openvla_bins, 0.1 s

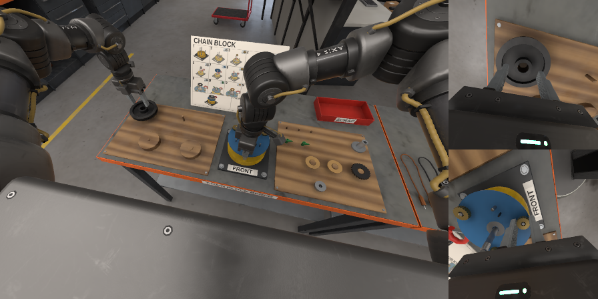R 80 4 567, 0 52 86, -33 81 -49, 25. L -391 -219 735, 0 52 85, 98 19 -11, 58. Base. Camera 590, 0 -52 -86

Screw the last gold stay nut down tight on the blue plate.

128 128 128 128 150 165 45 128 128 128 128 128 128 135 128 128 128
